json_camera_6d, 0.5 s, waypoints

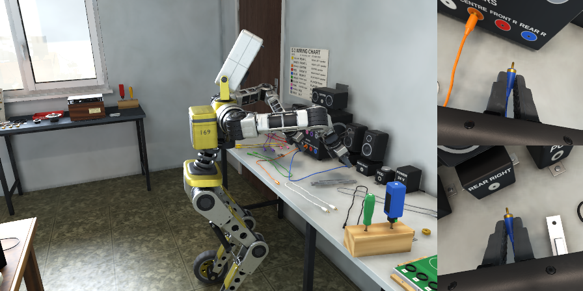R 612 89 1613, 60 74 32, 10 32 -94, 10. L 438 17 1805, 53 67 52, 48 27 -84, 11. Base. Camera 698, -4 -94 -33
{"right": {"position": [0.612, 0.089, 1.613], "rotation": [0.795, -0.595, -0.118, 0.101, 0.321, -0.942], "gripper": 0.010}, "left": {"position": [0.438, 0.017, 1.805], "rotation": [0.700, -0.692, 0.177, 0.478, 0.270, -0.836], "gripper": 0.011}, "base": [0.000, 0.000, 0.000]}

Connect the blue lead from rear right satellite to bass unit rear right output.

{"right": {"position": [0.641, 0.114, 1.631], "rotation": [0.750, -0.659, 0.055, 0.328, 0.299, -0.896], "gripper": 0.000}, "left": {"position": [0.470, 0.027, 1.816], "rotation": [0.756, -0.652, 0.056, 0.324, 0.299, -0.898], "gripper": 0.000}, "base": [0.000, 0.000, 0.000]}
